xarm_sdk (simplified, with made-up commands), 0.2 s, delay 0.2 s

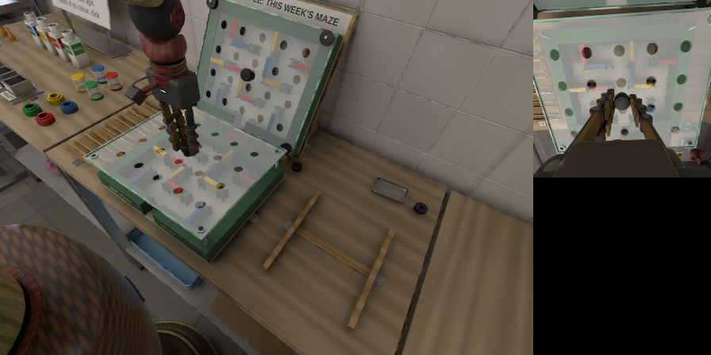R 465 153 1008, -1 -1 -100, 13 -99 1, 30. Base. Camera 220 -294 1453, 51 41 -76, 67 -74 5
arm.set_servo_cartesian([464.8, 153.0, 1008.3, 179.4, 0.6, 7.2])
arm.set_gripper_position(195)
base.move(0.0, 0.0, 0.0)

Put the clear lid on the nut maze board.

arm.set_servo_cartesian([464.1, 158.7, 987.3, 179.8, 0.6, 7.5])
arm.set_gripper_position(6)
